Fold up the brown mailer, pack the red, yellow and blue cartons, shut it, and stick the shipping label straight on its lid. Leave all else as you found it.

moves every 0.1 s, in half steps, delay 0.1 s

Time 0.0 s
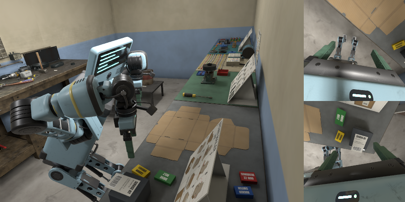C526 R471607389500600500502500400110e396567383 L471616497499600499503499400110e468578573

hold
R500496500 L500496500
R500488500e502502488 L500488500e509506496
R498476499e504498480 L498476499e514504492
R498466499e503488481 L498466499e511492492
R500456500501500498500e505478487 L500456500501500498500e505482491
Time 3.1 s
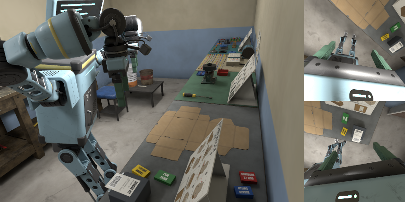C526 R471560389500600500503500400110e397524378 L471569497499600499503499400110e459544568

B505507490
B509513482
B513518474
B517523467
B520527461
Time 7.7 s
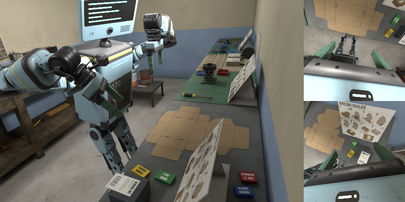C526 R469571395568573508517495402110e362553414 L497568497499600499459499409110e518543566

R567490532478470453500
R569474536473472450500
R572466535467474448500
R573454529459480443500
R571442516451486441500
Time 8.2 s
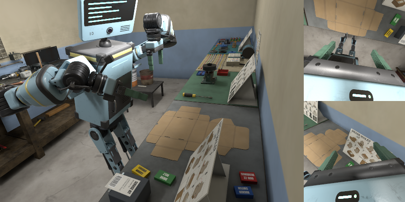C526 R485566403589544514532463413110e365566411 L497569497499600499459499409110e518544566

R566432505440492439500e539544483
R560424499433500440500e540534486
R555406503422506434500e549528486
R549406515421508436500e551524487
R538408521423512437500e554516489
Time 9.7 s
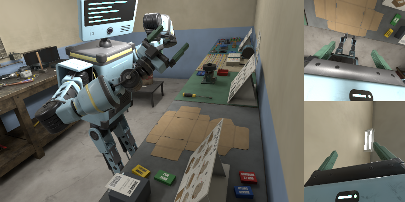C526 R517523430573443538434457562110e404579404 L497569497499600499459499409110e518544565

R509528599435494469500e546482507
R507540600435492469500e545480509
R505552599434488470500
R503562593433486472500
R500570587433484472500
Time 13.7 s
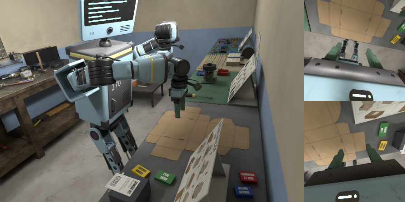C526 R521614445499600498460498409061e447550425 L512584506499600500459500409075e524543579

R514592499497500501469 L570574543
R513594501497500501461 L569574545501500498488
R513596501 L569576545
R515594497498500499500 L570576543503498499487
R519598495e527550522 L570576543
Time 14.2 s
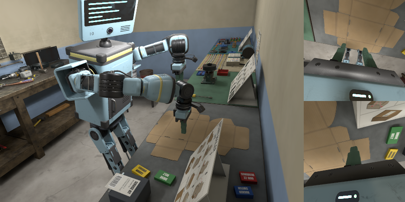C526 R525643445498600496460495409000e455566428 L533607519501600502459502409038e531559595

R522600494500500500500 L570576543503500499488
R519590495 L570574543
R511582497 L569576545501500498488
R506560497 L568574542501500498500
R503542499 L568574542501500498486
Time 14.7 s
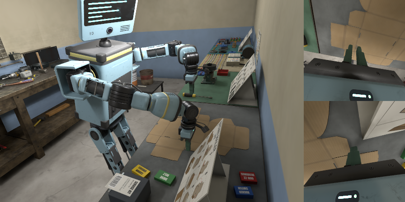C526 R529665443498600495460495409000e461580434 L552628531501600503459504409014e533569604

R500522500 L568578542503500499500
R500516500 L566580539
L557592520
L545598505
L529596493
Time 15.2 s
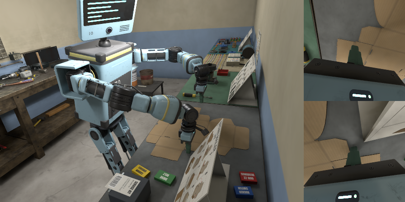C526 R529666443498600495460495409000e461580434 L566649539501600505459505409000e533578605

L518584492
L509562491
L505544496
L504524497
hold
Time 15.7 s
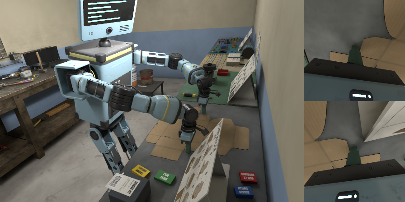C526 R529666443498600495460495409000e461581434 L569667538502600505459505409000e531589599

hold
L504510497
L502516497e502500497
hold
hold
hold
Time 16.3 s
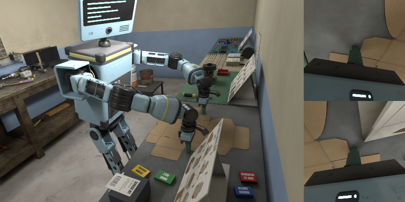C526 R529666443499600495460495409000e461581434 L569667538502600504459505409000e532589599

R504510505 L500512491
R508506507 L497506485
R508506511 L495506481
R510504515 L494504478498500499500
R510496515 L494496483
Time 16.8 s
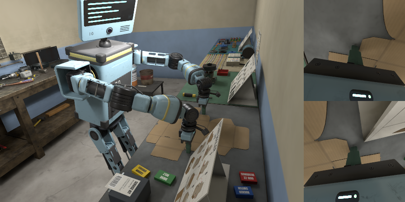C526 R529666444498600494459494409000e462581434 L569667537502600505460506409000e532589599

R508488511 L497488489
R505478507500500500500 L498478492500500500500
R502474508497500501500 L494474490503500499500
R502474513 L492472486503500499500
R505472516499498502500 L491470483502500501500
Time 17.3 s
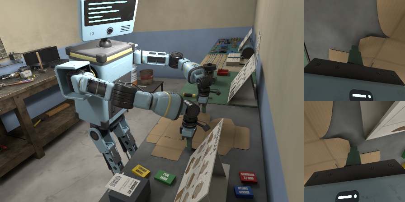C526 R530662445497600492459492409000e462578435 L569662535504600507460508409000e532586598

R508466523 L489466478
R511466529 L486466472
R514470537505500498500 L484470463495500502500
R517474544509500496500 L480474457491500504500
R519482549512500495500 L477484451488502505500
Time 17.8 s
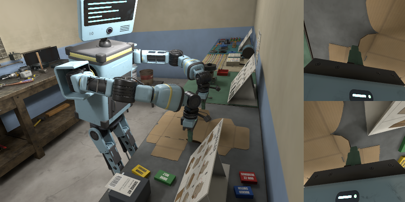C526 R533652450497600493459492409000e464573437 L566653530503600507461508408000e532582595

R519492552515498494500 L477494451487502507500
R521498548517498494500e507502508 L479498452484500507500
R521498548518500492500 L479498452482500508500
R518510546518500492500 L480510454482500508500
R517520544517500494500 L480520457482500508500
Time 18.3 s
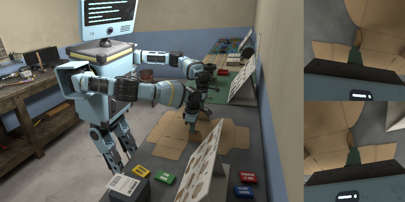C526 R538651463503600507460507409000e466573439 L561651517497600494460493409000e532583591

R517530539516500493500 L481530460484500507500
R516536537515500494500 L484536463487500507500
R511542529511500497500 L488544473491500504500
R508544523505500498500 L491544479495500502500
R505542512 L495542488497500501500
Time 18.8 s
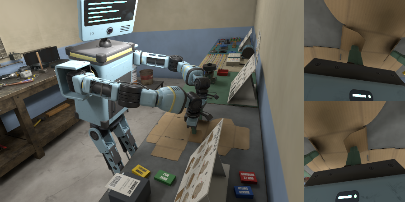C526 R542659472508598519461520410000e467581442 L556660508492598482461480410000e531590588

R503534506501500498500 L497534496
R500520500 L500520500
R499504497 L499506502
R496486491 L503486506
R494462483499500502500 L506464515
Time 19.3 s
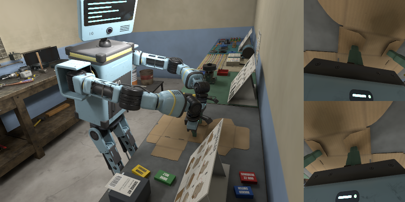C526 R542663473509598519461521410000e468585443 L556664507492598481461479410000e530593587

R488446468492500502500 L513446530506500497500
R477448455484500507500 L519446549515500494500
R464468437481500510500 L521466569520500493500
R451486427481500510500 L519486586521500491500
R427500441482500508500e460464453 L492500594518500492500
